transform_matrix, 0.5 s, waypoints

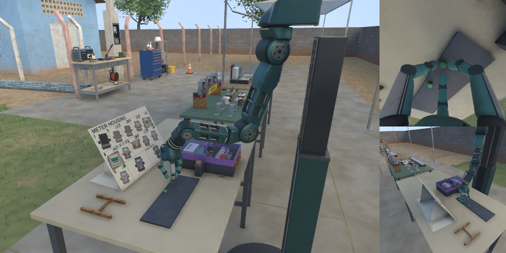R 446 194 43, 0 0 -100, -100 -5 0, 26, tips 0 -22 153, 18 11 152, -18 11 153. Base. Camera 7 1110 646, 34 -88 -34, -93 -36 0
matrix: 0.048 -0.999 0.000 0.446 -0.999 -0.048 0.001 0.194 -0.001 0.000 -1.000 0.043; gripper: 0.026; thumb: 0.000 -0.022 0.153; index: 0.018 0.011 0.152; middle: -0.018 0.011 0.153
base: 0.000 0.000 0.000

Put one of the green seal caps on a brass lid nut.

matrix: 0.056 -0.998 0.000 0.445 -0.998 -0.056 0.002 0.195 -0.002 0.000 -1.000 0.023; index: 0.019 0.011 0.152; middle: -0.019 0.011 0.153
